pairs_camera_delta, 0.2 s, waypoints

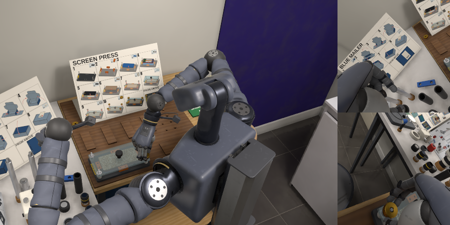R -93 173 1618, -5 73 68, -43 59 -68, 26, tips 14 26 124, 24 67 125, 7 67 125, -10 43 56, -22 42 51. L -358 124 1278, -7 73 68, 54 60 -59, 14, tips 15 -27 124, 15 -67 125, 6 -43 74, -10 -40 66, -21 -39 60. Base. Camera 1311, 7 -73 -68

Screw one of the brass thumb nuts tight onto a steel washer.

R: position x=+0 y=+0 z=+0 grip=+5 thumb thumb_x=+0 thumb_y=-3 thumb_z=+0 index index_x=+0 index_y=+3 index_z=+0 middle middle_x=+0 middle_y=+2 middle_z=+0 ring ring_x=+0 ring_y=-1 ring_z=+0 little little_x=+0 little_y=+0 little_z=+0 | L: position x=+0 y=+0 z=+0 thumb thumb_x=+0 thumb_y=+0 thumb_z=+0 index index_x=+0 index_y=+0 index_z=+0 middle middle_x=+0 middle_y=+0 middle_z=+0 little little_x=+1 little_y=+0 little_z=+0 | base forward=+0 left=+0 turn_left=+0.0
